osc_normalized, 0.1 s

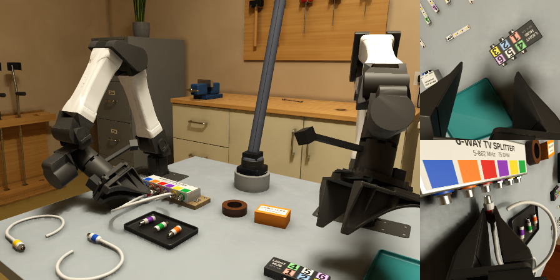R 250 -175 28, -25 76 -61, 5 63 77, 13. L 330 298 107, 46 -4 -89, -70 -63 -33, 75. Camera 851 405 354, -82 -53 -23, -54 84 0

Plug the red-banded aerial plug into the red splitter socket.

[-0.003, 0.000, 0.002, 0.000, 0.004, 0.000, 0.79, 0.000, 0.000, 0.000, 0.000, 0.000, 0.000, -1.00]
